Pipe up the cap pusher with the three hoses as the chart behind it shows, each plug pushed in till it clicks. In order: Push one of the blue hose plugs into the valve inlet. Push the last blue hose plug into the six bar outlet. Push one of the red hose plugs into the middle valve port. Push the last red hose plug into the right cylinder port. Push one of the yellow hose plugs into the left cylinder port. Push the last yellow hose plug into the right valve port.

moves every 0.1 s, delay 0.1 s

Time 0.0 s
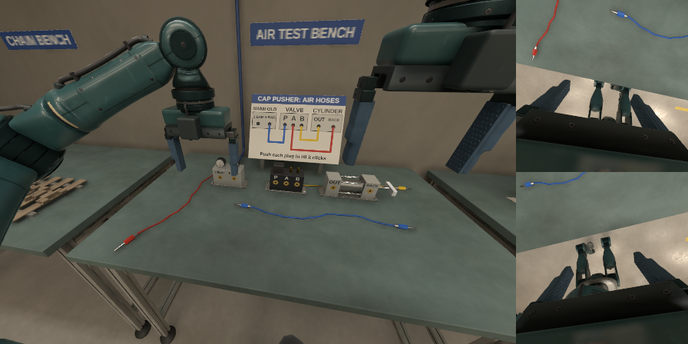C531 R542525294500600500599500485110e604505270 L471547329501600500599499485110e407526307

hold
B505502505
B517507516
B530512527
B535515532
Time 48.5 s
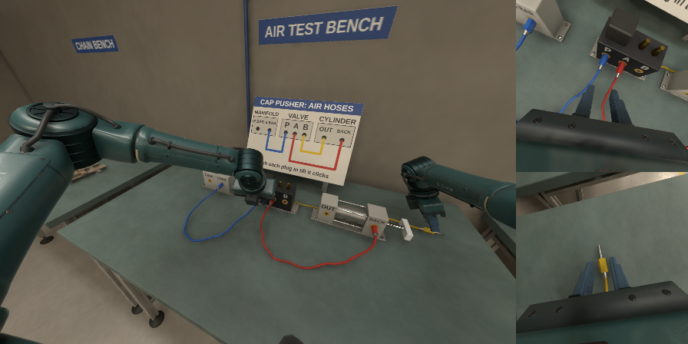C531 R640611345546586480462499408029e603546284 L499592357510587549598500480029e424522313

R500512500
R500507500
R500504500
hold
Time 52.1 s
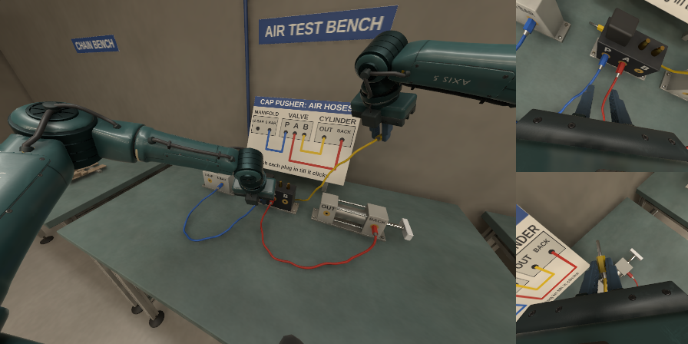C531 R578537359549579536560500420015e595508280 L499592357510587549598500480029e424522313

R456467502501481499500
R457468496501482500500
R458469491501483500500
R459471484501483500500
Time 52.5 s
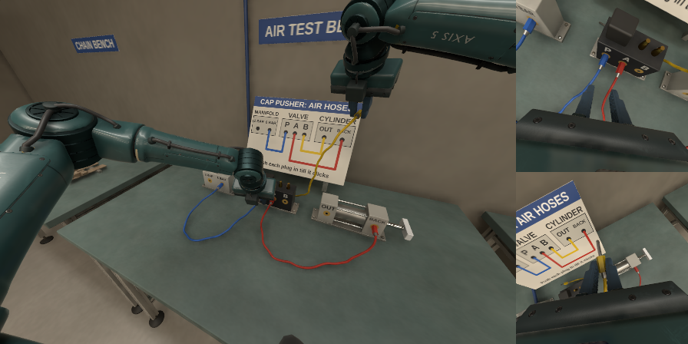C531 R559523358538578550579500439015e588501280 L499592357510587549598500480029e424522313

R461474478500484500500
R465478472500485500500
R469482468500487500500
R474485464499489501500
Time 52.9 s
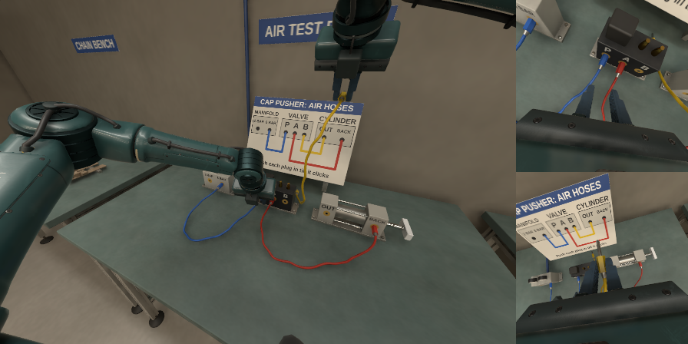C531 R543512348526577558591500459015e586496276 L499592357510587549598500480029e424522313

R477488461499491501500
R479490460499492501500e504489486
R480491460499492500500
R480491459498492500500e501486483
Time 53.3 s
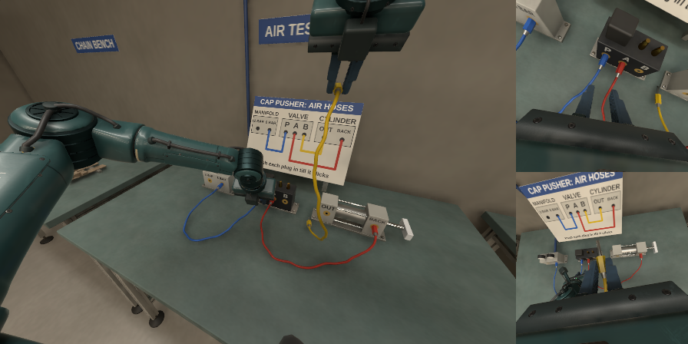C531 R533508331518578561596500472015e588491271 L499592357510587549598500480029e424522313

R480491459498492501500e500483480
R480491460499492501500e499486482
R481492463499492500500e498490487
R486494472499494500500
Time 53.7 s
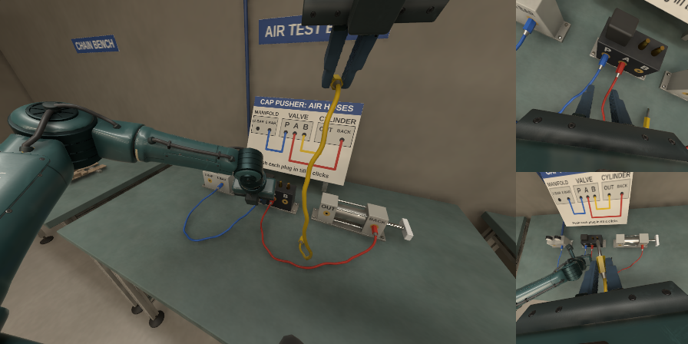C531 R525504314510578561599500484015e588485264 L499592357510587549598500480029e424522313

R491496482499497500500
R496498491
hold
R500500500500499501500
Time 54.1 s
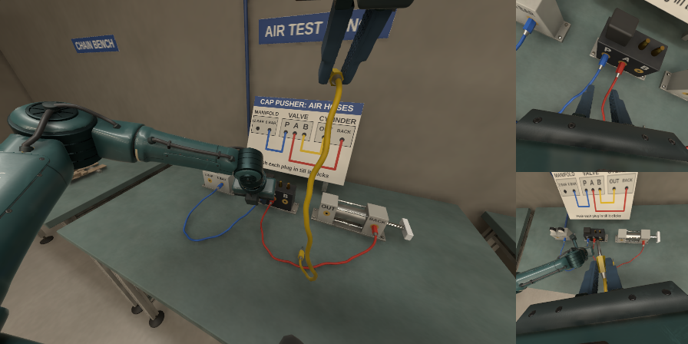C531 R522502307508579561599500488015e587483261 L499591357510587549598500480029e424522313

hold
R500500501500500500500
hold
R500500500
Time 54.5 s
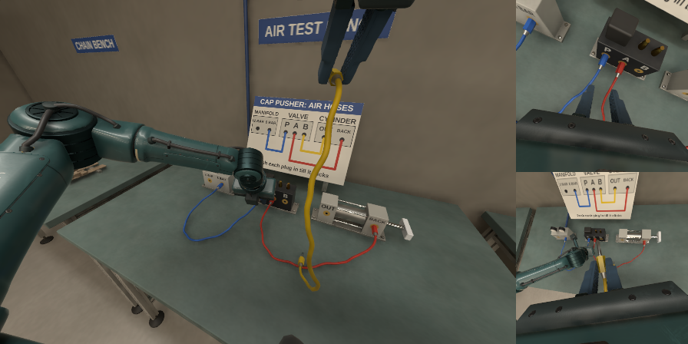C531 R521502307507579561599500488015e587483261 L499591357510587549598500480029e424522313

hold
hold
hold
hold
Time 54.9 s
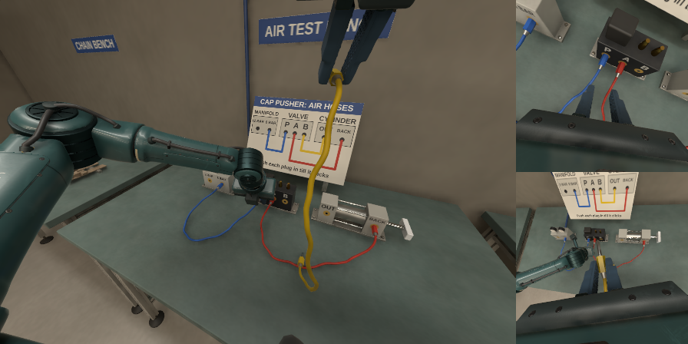C531 R522502307507579561599500488015e587483261 L499591357510587549598500480029e424522313

R500499501
R501496504
R502491508501500500500
R503483516503500500500
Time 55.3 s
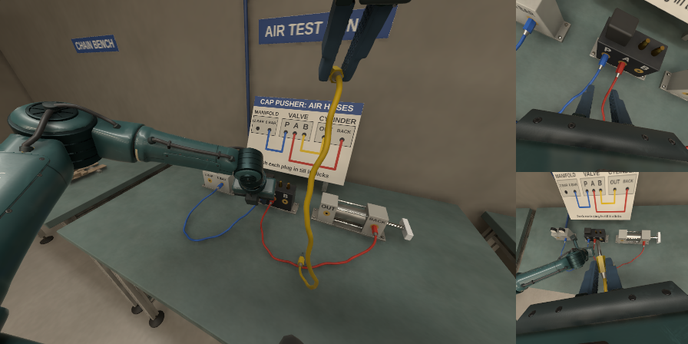C531 R522501308507579561599500488015e587483261 L499591357510587549598500480029e424522313

R505475524505501499500
R506469530506501499500
R507465533507501499500
R507465535507501499500
